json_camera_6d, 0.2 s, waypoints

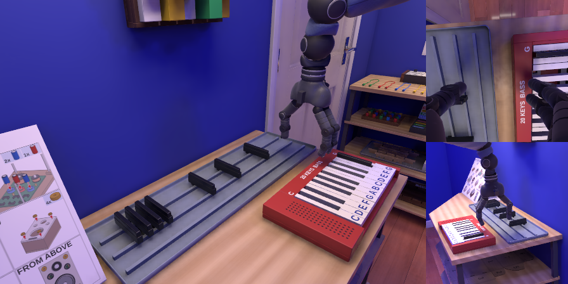R 264 -6 802, 2 90 44, 63 33 -70, 111, tips 0 -68 177, 15 66 179, -15 66 178. Base. Camera 438, -3 -90 -43
{"arm": {"position": [0.264, -0.006, 0.802], "rotation": [0.777, -0.296, 0.556, 0.630, 0.332, -0.702], "gripper": 0.111, "thumb": [0.000, -0.068, 0.177], "index": [0.015, 0.066, 0.179], "middle": [-0.015, 0.066, 0.178]}, "base": [0.000, 0.000, 0.000]}

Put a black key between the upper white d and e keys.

{"arm": {"position": [0.145, -0.004, 0.843], "rotation": [0.774, -0.295, 0.560, 0.632, 0.324, -0.704], "gripper": 0.113, "thumb": [0.000, -0.068, 0.177], "index": [0.015, 0.067, 0.179], "middle": [-0.015, 0.067, 0.178]}, "base": [0.000, 0.000, -0.001]}
